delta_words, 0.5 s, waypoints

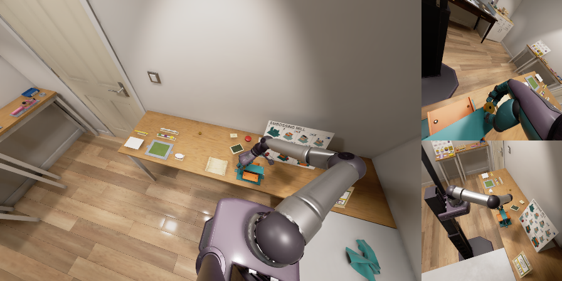R 217 883 380, 1 100 0, -93 1 -37, 19, tips 15 29 124, 23 63 125, 5 63 124, -10 43 56, -22 42 51. Base. Camera 1820, 0 83 55, 100 0 0

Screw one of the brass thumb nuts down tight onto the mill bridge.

R left 1 cw 73 close 15t502519494i499493498m500492497r499500500l501499501 B500500500
